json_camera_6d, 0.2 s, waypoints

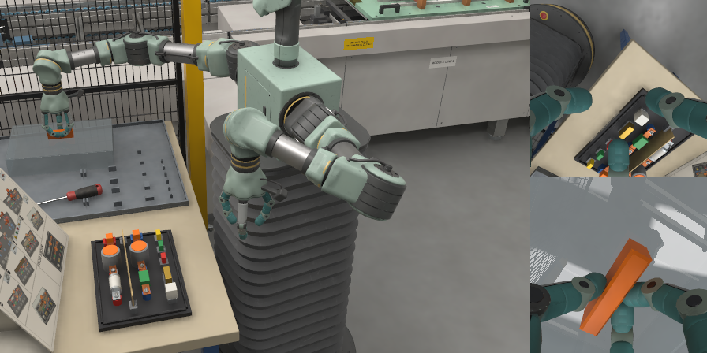R -662 -141 2113, -3 83 56, 21 55 -81, 9, tips 0 -19 146, 7 7 142, -6 7 143. L -44 102 1413, -3 83 56, -9 55 -83, 48, tips 0 32 146, 28 -16 146, -28 -16 147. Base. Camera 2027, 3 -83 -56
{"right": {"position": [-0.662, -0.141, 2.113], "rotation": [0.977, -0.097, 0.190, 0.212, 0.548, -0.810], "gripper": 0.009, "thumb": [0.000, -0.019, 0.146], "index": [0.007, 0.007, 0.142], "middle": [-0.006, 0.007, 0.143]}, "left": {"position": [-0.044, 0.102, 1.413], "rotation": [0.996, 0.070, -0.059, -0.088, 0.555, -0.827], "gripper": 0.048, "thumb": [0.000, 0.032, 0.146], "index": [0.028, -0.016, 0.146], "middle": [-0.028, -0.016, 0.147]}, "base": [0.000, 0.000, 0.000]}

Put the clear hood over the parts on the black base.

{"right": {"position": [-0.662, -0.142, 2.112], "rotation": [0.977, -0.096, 0.190, 0.212, 0.548, -0.810], "gripper": 0.000, "thumb": [0.000, 0.005, 0.133], "index": [0.000, -0.011, 0.133], "middle": [0.002, -0.010, 0.133]}, "left": {"position": [-0.043, 0.102, 1.413], "rotation": [0.995, 0.077, -0.061, -0.094, 0.556, -0.826], "gripper": 0.047, "thumb": [0.000, 0.032, 0.146], "index": [0.028, -0.016, 0.146], "middle": [-0.028, -0.016, 0.147]}, "base": [0.000, 0.000, 0.000]}
